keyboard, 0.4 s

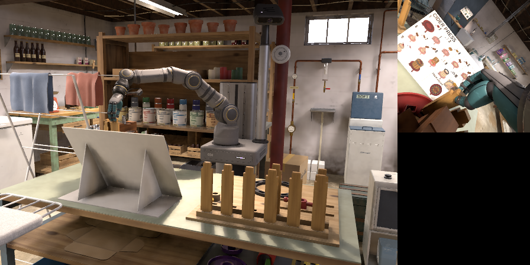R -357 191 1440, -6 99 -11, -26 -13 -96, 7, tips 13 30 104, 19 50 105, 5 50 105. Base. Camera 461, 0 17 99, 100 -1 0

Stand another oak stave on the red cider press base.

> f2 x7 middle -1 -1 0
